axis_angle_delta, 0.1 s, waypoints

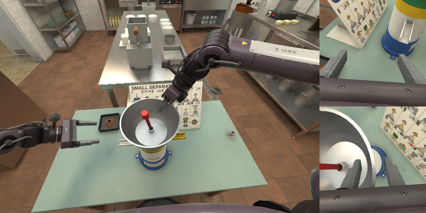R 483 -49 323, 5 48 -88, 80 -55 -25, 40. L 449 260 210, 29 -81 -50, -94 -33 0, 90. Base. Camera 133 -5 718, 66 -6 -75, -9 -100 0

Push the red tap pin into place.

right position: -0.1 -0.3 0.4; rotation: 0.77 0.64 -0.03 0.4
left position: 0.0 -0.1 0.0; rotation: 0.99 0.03 -0.13 0.1
base: 0.0 0.0 0.0
